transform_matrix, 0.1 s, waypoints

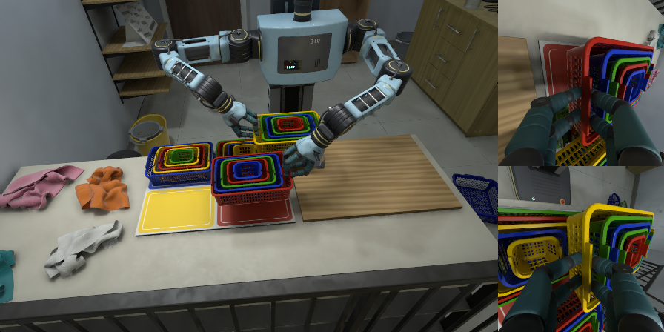R 357 -218 170, 0 61 -79, 1 79 61, 0, tips 19 -4 129, 19 9 131, -19 8 131, -19 -4 129. L 546 -123 151, 0 -60 -80, 0 -80 60, 0, tips 19 8 130, 19 -5 129, -19 -5 129, -19 8 131. Base. Camera 1189 -261 806, -72 2 -70, 7 100 -5
right matrix: -1.000 0.005 0.004 0.357 0.007 0.795 0.607 -0.218 0.000 0.607 -0.795 0.170; gripper: 0.000; thumb: 0.019 -0.004 0.129; index: 0.019 0.009 0.131; middle: -0.019 0.008 0.131; ring: -0.019 -0.004 0.129
left matrix: 1.000 -0.003 -0.002 0.546 -0.003 -0.802 -0.598 -0.123 0.000 0.598 -0.802 0.151; gripper: 0.000; thumb: 0.019 0.008 0.130; index: 0.019 -0.005 0.129; middle: -0.019 -0.005 0.129; ring: -0.019 0.008 0.131
base: 0.000 0.000 0.000

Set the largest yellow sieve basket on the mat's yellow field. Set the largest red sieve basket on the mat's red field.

right matrix: -1.000 0.006 0.000 0.356 0.005 0.792 0.611 -0.252 0.004 0.611 -0.792 0.170; thumb: 0.019 0.014 0.119; index: 0.019 -0.025 0.105; middle: -0.019 -0.026 0.106; ring: -0.019 0.022 0.112
left matrix: 1.000 -0.003 0.000 0.546 -0.003 -0.794 -0.608 -0.123 0.001 0.608 -0.794 0.152; thumb: 0.019 -0.013 0.117; index: 0.019 0.022 0.111; middle: -0.019 0.024 0.109; ring: -0.019 -0.026 0.106
base: 0.000 0.001 0.000
